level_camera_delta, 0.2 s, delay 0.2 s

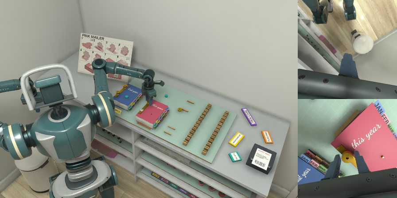R 7 1144 1179, 0 100 0, 45 0 -89, 36. L -642 1078 1033, 0 100 0, -99 0 -14, 0. Base. Camera 1233, 0 69 72, 100 -1 0

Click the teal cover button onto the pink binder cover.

R508475508500496500496
